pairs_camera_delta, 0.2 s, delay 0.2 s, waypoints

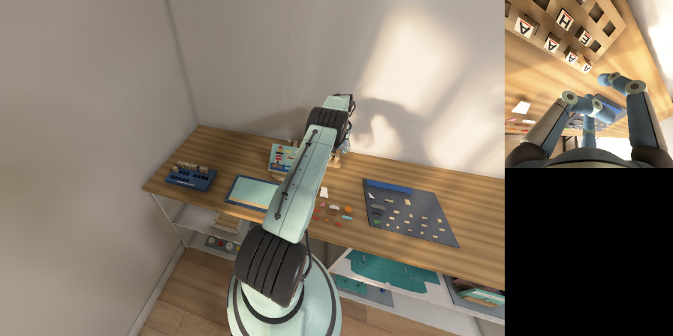R 445 -99 950, 27 68 68, 96 -14 -24, 36, tips 0 28 102, 21 12 146, -21 12 146. Base. Head -73 46. Camera 728, 0 -70 -72

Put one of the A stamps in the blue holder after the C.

position x=+0 y=+38 z=+42 grip=-1 thumb thumb_x=+0 thumb_y=+0 thumb_z=-1 index index_x=+0 index_y=+0 index_z=+0 middle middle_x=+0 middle_y=+0 middle_z=+0 | base forward=+1 left=+0 turn_left=+0.0 | head pan=+0.9 tilt=-0.6
